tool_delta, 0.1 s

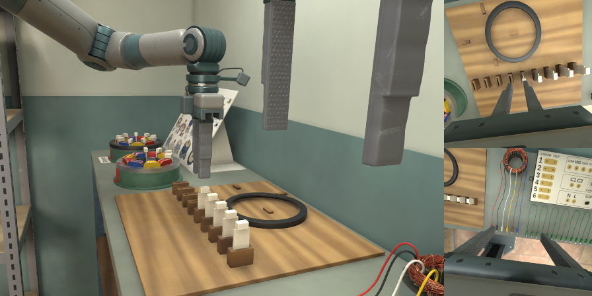R 79 45 292, 0 100 0, 37 0 -93, 128. L -38 213 751, 0 100 0, 34 0 -94, 30. Base. Camera 331, 1 21 98, 100 -3 0

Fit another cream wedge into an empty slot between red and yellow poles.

R500500500500500500500 L500521502499500497500 B500500500
